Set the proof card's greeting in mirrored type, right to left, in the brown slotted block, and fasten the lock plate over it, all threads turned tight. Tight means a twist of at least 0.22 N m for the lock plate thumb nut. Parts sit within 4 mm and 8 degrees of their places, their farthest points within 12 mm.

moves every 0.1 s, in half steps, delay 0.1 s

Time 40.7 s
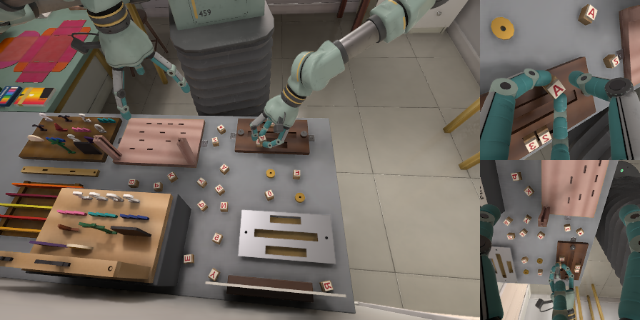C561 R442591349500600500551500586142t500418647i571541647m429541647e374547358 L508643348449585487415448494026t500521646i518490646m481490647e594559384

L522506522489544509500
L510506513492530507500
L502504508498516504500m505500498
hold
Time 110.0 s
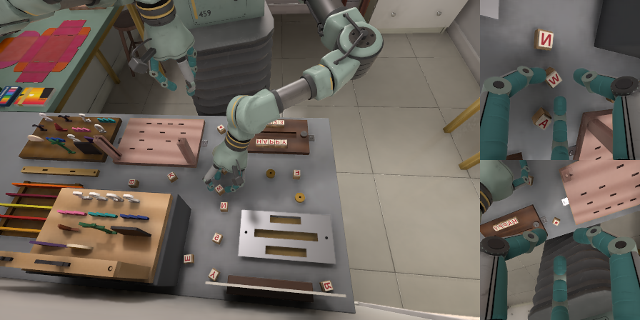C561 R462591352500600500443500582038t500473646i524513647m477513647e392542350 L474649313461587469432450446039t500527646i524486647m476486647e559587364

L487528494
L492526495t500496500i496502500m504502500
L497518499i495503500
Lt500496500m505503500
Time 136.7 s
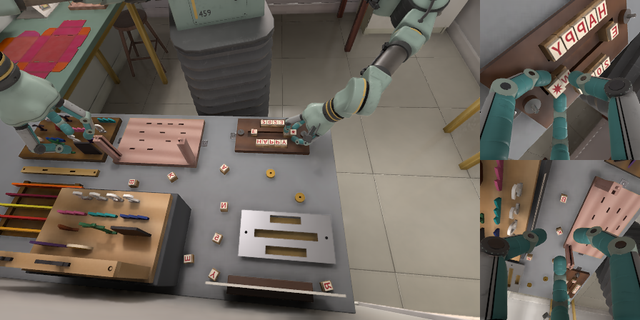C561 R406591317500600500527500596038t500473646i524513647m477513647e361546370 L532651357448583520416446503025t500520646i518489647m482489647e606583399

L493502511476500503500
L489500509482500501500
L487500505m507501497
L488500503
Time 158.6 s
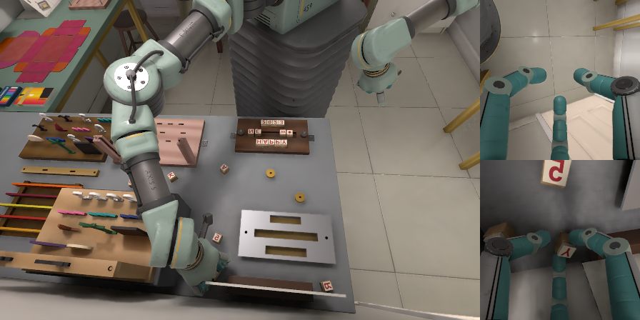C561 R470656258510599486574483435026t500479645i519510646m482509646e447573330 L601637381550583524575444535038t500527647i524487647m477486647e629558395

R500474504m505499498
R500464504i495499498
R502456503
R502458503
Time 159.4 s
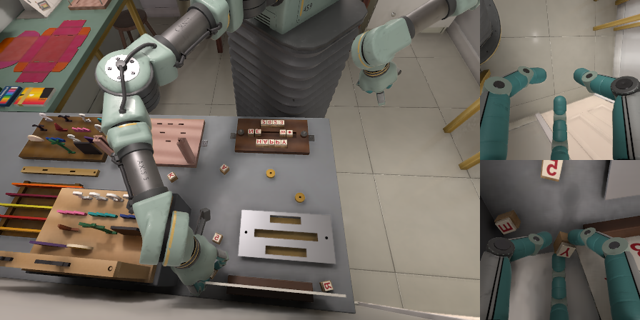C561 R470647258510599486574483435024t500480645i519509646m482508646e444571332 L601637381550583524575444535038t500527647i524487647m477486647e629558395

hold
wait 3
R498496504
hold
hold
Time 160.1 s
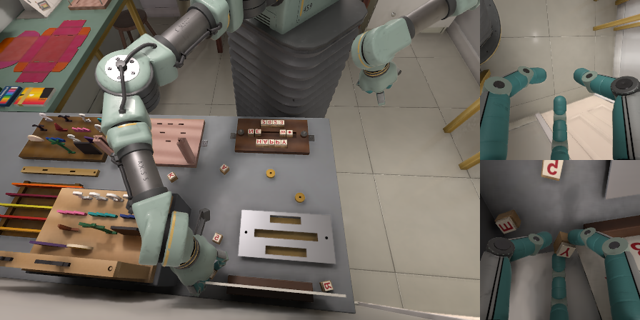C561 R470647258510599486574483435024t500480645i519509646m482508646e444571332 L601637381550583524575444535038t500527647i524487647m477486647e629558395

hold
R507490517501494502500
R516486535501486502500
R531486568502470503500
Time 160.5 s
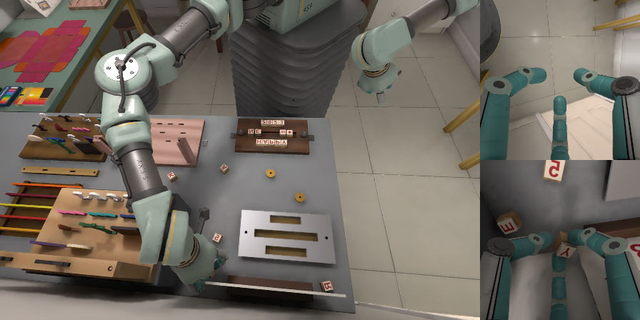C561 R471647260510599487576484437024t500480645i519509646m482508646e443570333 L601637381550583524575444535038t500527647i524487647m477486647e629558395

R542492598502452503500
R554496619504440502500
R558500626504436502500
R566500624504434502500
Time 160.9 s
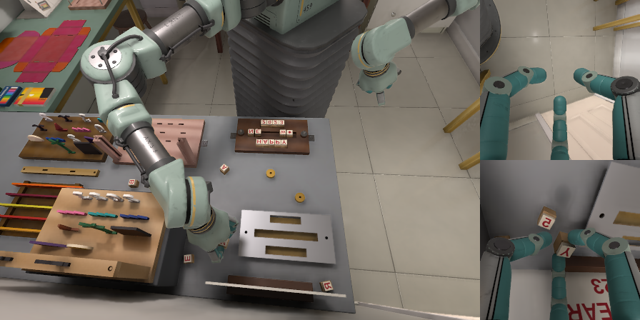C561 R480646280511599492593487466024t500480645i519509646m482508646e434571341 L601637381550583524575444535038t500527647i524487647m477486647e629558395

R575502619504434500500
R587502611504432500500
R594502605503434498500
R606502593502434496500
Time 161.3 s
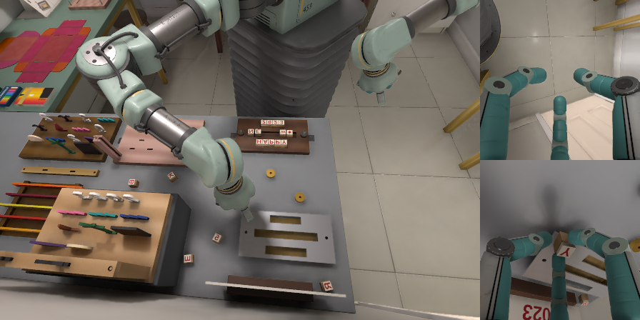C561 R496647300513599499599488509024t500480645i519509646m482508646e433571341 L601637381550583524575444535038t500527647i524487647m477486647e629558395

R612502583504434495500e554496450
R618504574504434495500e572494437
R620506569503434494500e582496435
R610512561500440493500e584500441
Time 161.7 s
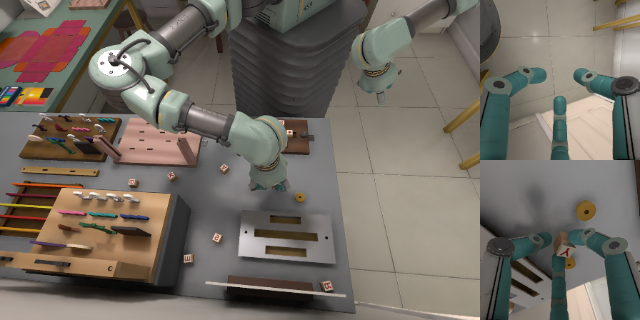C561 R518649315514599507586484549024t500480645i519509646m482508646e445570331 L601637381550583524575444535038t500527647i524487647m477486647e629558395

R592518553500448493500
R561522536501462495500
R531526521501474495500
R510516508
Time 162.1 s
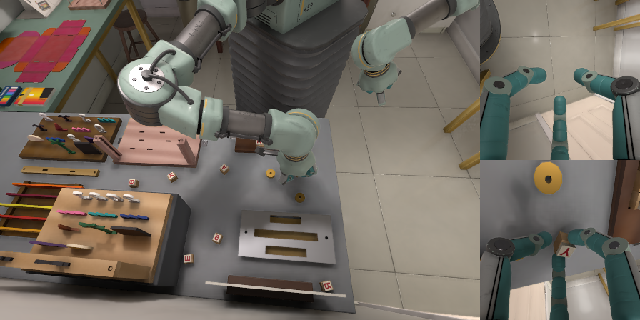C561 R530652321515598512570481569024t500480645i519509646m482508646e455571325 L601637381550583524575444535038t500527647i524487647m477486647e629558395

hold
hold
hold
R501498502
hold
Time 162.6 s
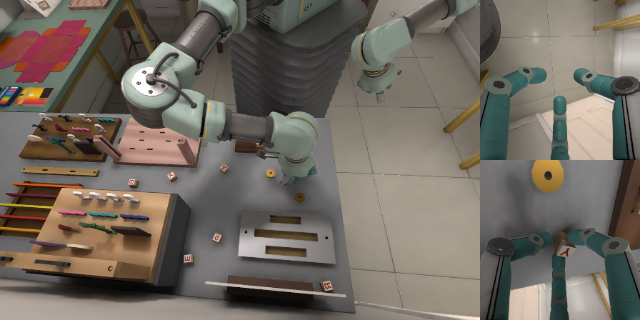C561 R531654322516598512567480572024t500480645i519509646m482508646e456572324 L601637381550583524575444535038t500527647i524487647m477486647e629558395

R501504502503500498500
R501508502505500497500
R501510502505500497500
R501506502
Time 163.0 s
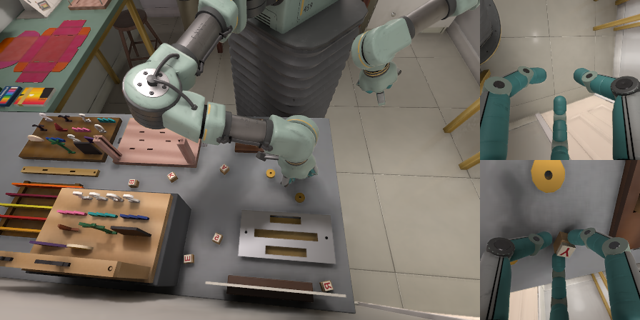C561 R531655322517598514567478571024t500480645i519509646m482508646e456572324 L601637381550583524575444535038t500527647i524487647m477486647e629558395

hold
hold
R500498504
hold
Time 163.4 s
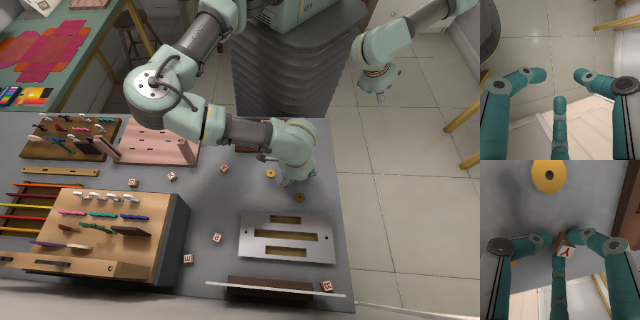C561 R531656322517597515567477571024t500480645i519509646m482508646e457573324 L601637381550583524575444535038t500527647i524487647m477486647e629558395

R499498503
L502498503498500501500
R498498501t500498500i497501499m502501499 L510496508495500508500
R497498499t500495501i502503500m498504500 L522492517491500519500
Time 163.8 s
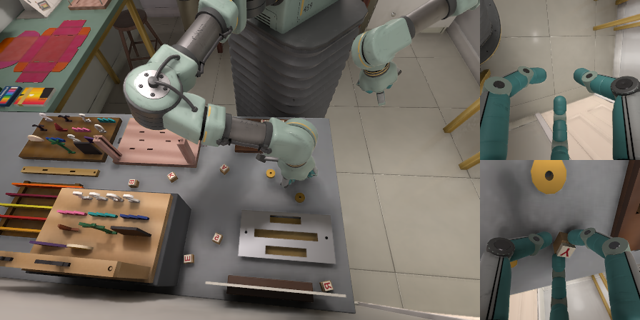C561 R531656322517597515567477571025t500480645i519509646m482508646e456573324 L602637382549584523576446535038t500527647i524487647m477486647e630558396

Rt500493502i505505501m495505501 L545488534481500539500
R498494501m495505501 L567484546474500555500
R499484503t500495501 L574484551470500559500
R499474503i502501500m498501500 L568484548472500556500
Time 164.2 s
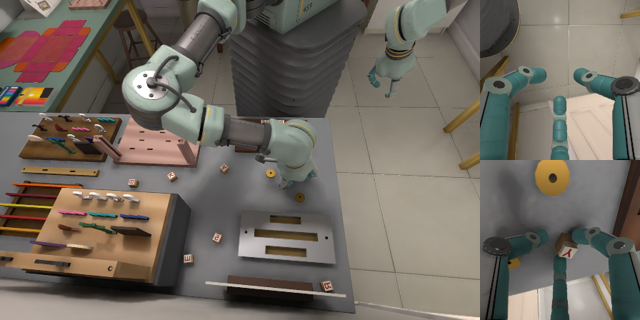C561 R531656321517597515567477571037t500474647i523513647m477514647e456573324 L611635388521597510588476541038t500527647i524487647m477486647e656562419

R499468503498496501500 L549488536480500542500
R499466503494488501500 L530490524488500528500
R502472503482462506500 L513494511494500513500
R503478505471434510500t500501500e537478480
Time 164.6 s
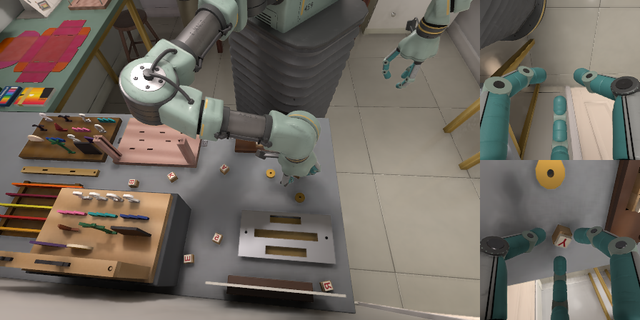C561 R531650322515598512560481578040t500472647i524514647m476514647e456571325 L618634392500600500591500542038t500527647i524487647m477486647e669567440

R508484509466414518500e555472475
R510484513465408523500e564468471
R509486516467406526500e576466471
R509488516472404531500e586462473 L500498504
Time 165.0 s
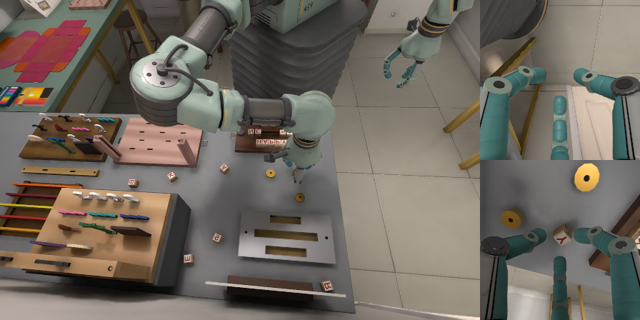C561 R532648323499600494508506600039t500473647i524514647m476514647e466565320 L618634392500600500591500542038t500527647i524487647m477486647e669567440

R509488516475404536500e603456474
R509492516479406540500
R509492516483408545500
R511496514487410549500
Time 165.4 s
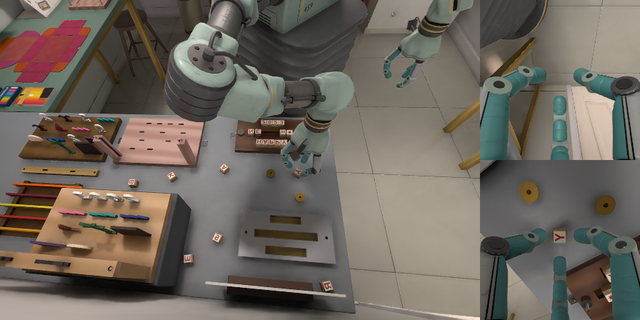C561 R533647324484596475446513583039t500473647i524514647m476514647e485557315 L618634392500600500591500542038t500527647i524487647m477486647e669567440

R509502511490412554500
R504508507492416558500e636484506
R500510504497424558500e623492511
R498510504500436551500
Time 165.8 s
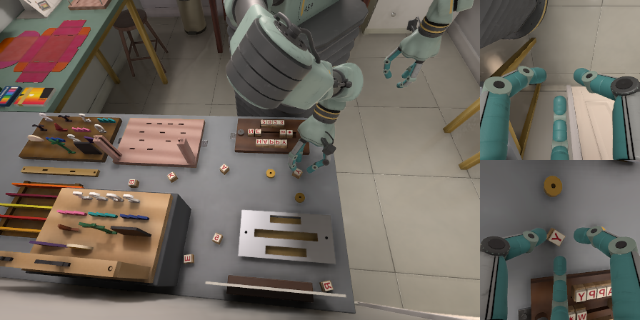C561 R534648325469585458410488542039t500473647i524514647m476514647e510553316 L618634392500600500591500542038t500527647i524487647m477486647e669567440

R498506501500454539500
R498504501501470525500
R498500501501486513500
hold
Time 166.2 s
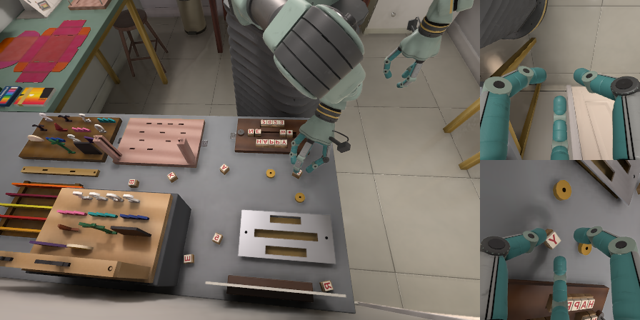C561 R534649325464579450407470520039t500473647i524514647m476514647e522552318 L618634393500600500591500542038t500527647i524487647m477486647e669567440

hold
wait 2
R498498501
R497498499 L498498501
R497500499
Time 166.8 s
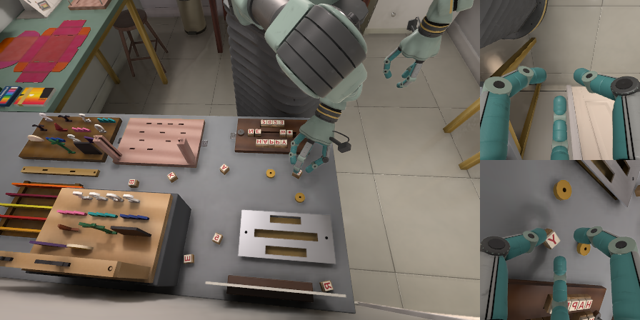C561 R533649325463579451407469520039t500473647i524514647m476514647e522552318 L618634393500600500591500542038t500527647i524487647m477486647e669567440

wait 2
L498498501
hold
R498498501
R497508495
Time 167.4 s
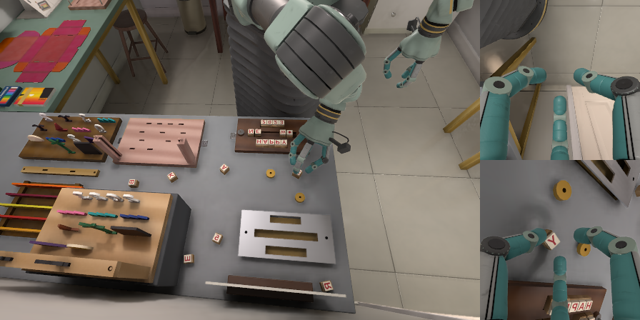C561 R533649324463579451407469520039t500473647i524514647m476514647e522552318 L618634392500600500591500542038t500527647i524487647m477486647e669567440

R495520491
R492528491500502500500
R494526494t500504500i496498500m503498500
R496516498t500505500i495497500m504498500
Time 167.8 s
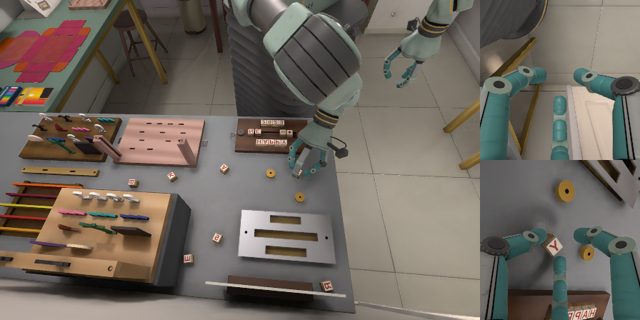C561 R533653323463579451407469521039t500473647i524514647m476514647e522554317 L618634392500600500591500542038t500527647i524487647m477486647e669567440

R500506500t500505500m504498500
Rt500501500i499499500m501500500
Rt500504498i495497498m505497498
R499496503t500504498i495497498m505497498
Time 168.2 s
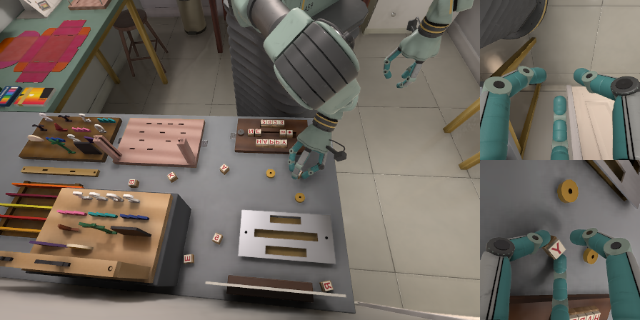C561 R533655322463579451407469521029t500478646i519511646m480512646e522557317 L618634392500600500591500542038t500527647i524487647m477486647e669567440

hold
R500494504
R501490506
R505476509m502497499
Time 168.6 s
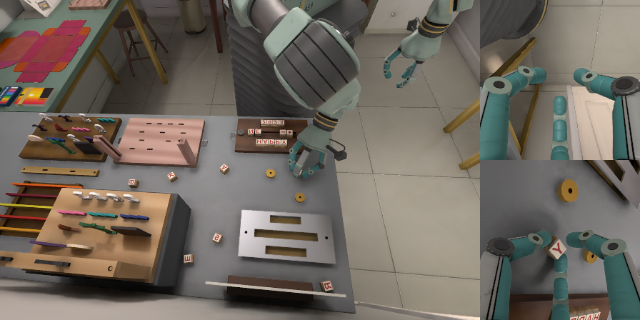C561 R533654323463579451407469521024t500479646i515509645m482512646e522556317 L618634392500600500591500542038t500527647i524487647m477486647e669567440

R507464512
R509456516
R507460517
R506472510
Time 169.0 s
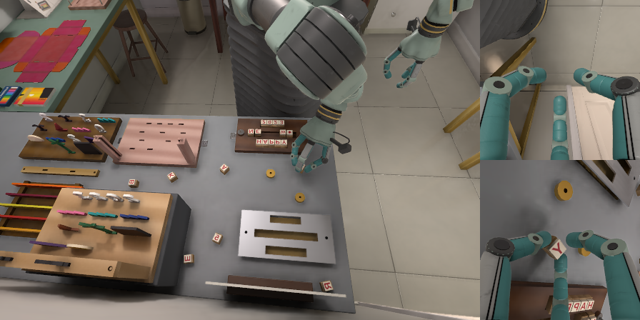C561 R535647325463579451407470521024t500479646i515508645m482512646e523551318 L618634392500600500591500542038t500527647i524487647m477486647e669567440

R501486506
hold
hold
R499492510499506498500
R502486522501514497500m502496499
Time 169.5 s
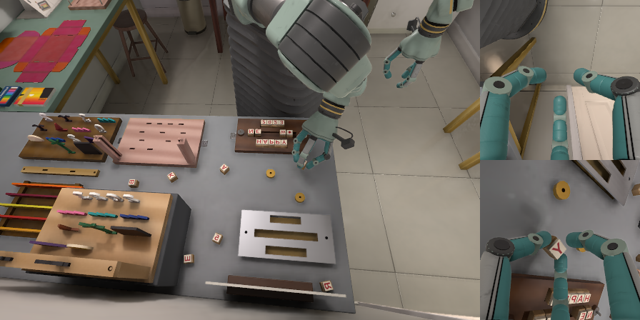C561 R535646326463579451407469521024t500479646i515508645m482512646e523550319 L618634392500600500591500542038t500527647i524487647m477486647e669567440

R503484545500534493500
R503488563498556489500
R503492575496572489500
R504494581494578490500
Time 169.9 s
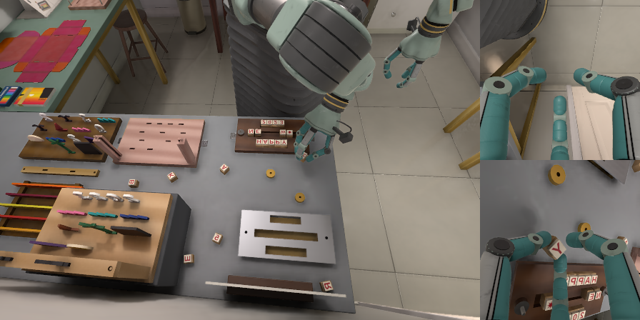C561 R535644335456581461414474544024t500479646i515508645m482511646e524553318 L618634392500600500591500542038t500527647i524487647m477486647e669567440

R505496583490580494500
R502498582488580500500
R503500575489574504500
R502502566490564506500
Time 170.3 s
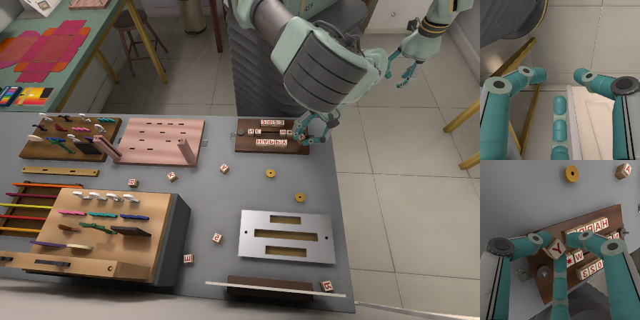C561 R536643350443580482447481582024t500479646i515508645m482511646e526564318 L618634392500600500591500542038t500527647i524487647m477486647e669567440

R501506546490546506500
R501508525493530504500
R499506510497514502500
R498502504498506501500
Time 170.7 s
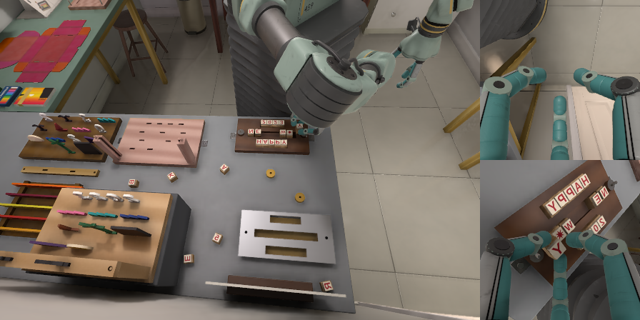C561 R537645358437577494473484595024t500479646i515508645m482511646e527570318 L618634392500600500591500542038t500527647i524487647m477486647e669567440

hold
hold
R496504500503498501500
R493508500505496501500
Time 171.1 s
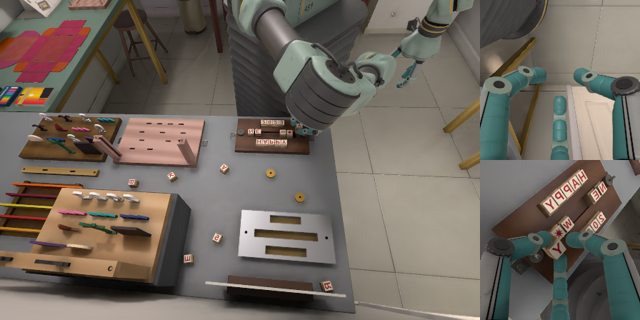C561 R536645358436577495474485595024t500479646i515508645m482511646e527571318 L618634392500600500591500542038t500527647i524487647m477486647e669567440

R493512500505496501500
R497514499
R498516501
R498516501
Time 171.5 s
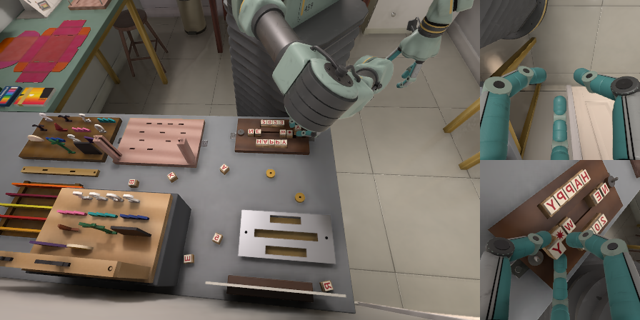C561 R536648358436577496472482594024t500479646i515508645m482511646e527573318 L618634392500600500591500542038t500527647i524487647m477486647e669567440

R492510502
R488504503
R483500503
R483500503
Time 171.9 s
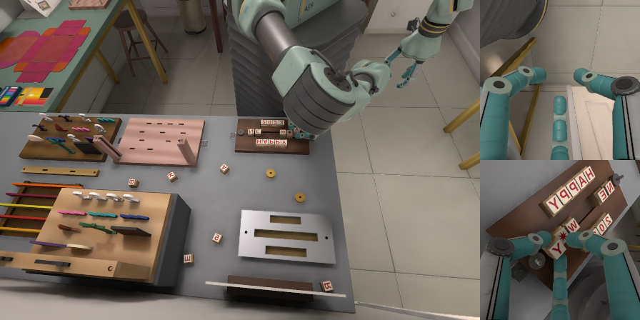C561 R534650358436577496472482594024t500479646i515508645m482511646e526574318 L618634392500600500591500542038t500527647i524487647m477486647e669567440

R488500503
R492500502
R497502502
R499504503
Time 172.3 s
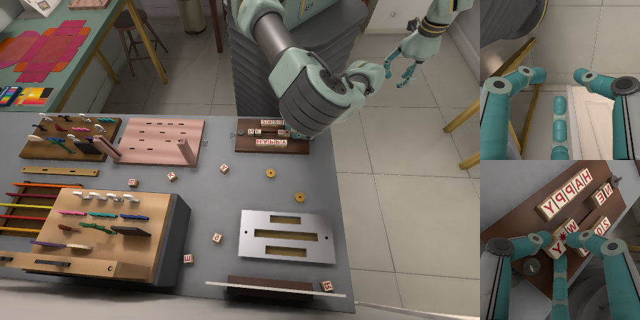C561 R533650358436577496472482594024t500479646i515508645m482511646e525574317 L618634392500600500591500542038t500527647i524487647m477486647e669567440

R500504504
R500502507
R498500504509500499500
R496502498518500499500
